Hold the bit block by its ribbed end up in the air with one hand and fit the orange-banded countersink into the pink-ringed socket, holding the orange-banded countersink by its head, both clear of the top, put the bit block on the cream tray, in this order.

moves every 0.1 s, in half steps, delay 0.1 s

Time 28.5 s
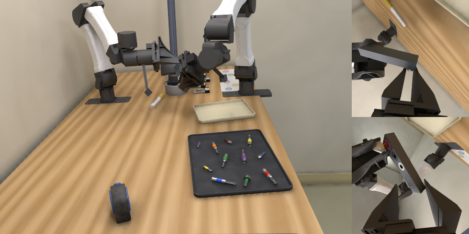C524 R497573519600505506492564577065 L494583499417544536499562422018

R518520507469482520500 L499500514479524509500
R518522505469484522500 L499502514479524509500
R518522505471484522500 L499502516479524509500
R518522505474484526500 L501500516479524509500
R518524507474486528500 L499498516477524510500
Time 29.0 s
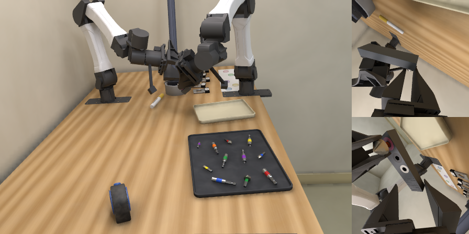C524 R501579522595524518470576558065 L494584501421545542480546413018

R519524509476486530500 L499498516477524510500
R519526509478486533500 L499498516477524510500
R518526507480486535500 L501498518477524510500
R516526507484488535500 L501496518479522509500
R514524507488490531500 L501496518481520509500
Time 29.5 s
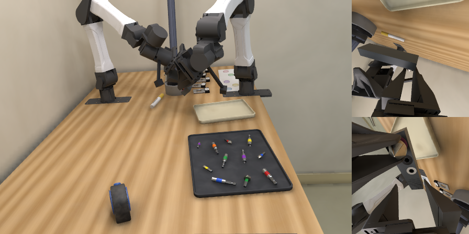C524 R505585524581555522441572537065 L495586505428550548457524413018

R512518505489494523500 L501496516486514507500
R506510504495496512500 L501496512494508504500
hold
hold
hold
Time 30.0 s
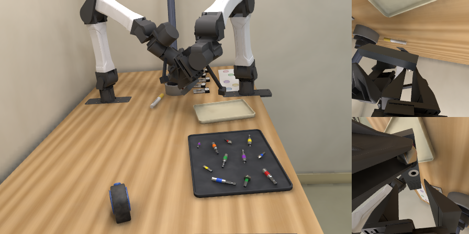C524 R507588525572566522431565531065 L495586507431551550449515415018

R498508498498498502488
R494514496498498504475
R492520499498496504500
R490522499498496504500
hold
hold
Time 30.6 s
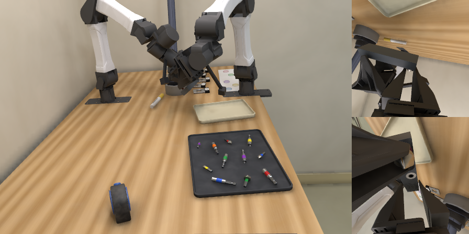C524 R506591524570567522429565528040 L495586507431551550449515415018

hold
R496508498502500502460
hold
hold
hold
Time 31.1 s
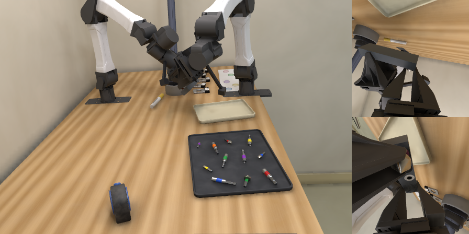C524 R506591524570567523429565528029 L495586506430551550450514415018

hold
hold
R498506500
L500496504500500500500
R498504498
L500498504
R498502496500500500500
R500502498 L500500502
hold
L498500504500500500520
hold
hold
L500500502
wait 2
L502496500
L508492496500500498500
L517488485494500496500
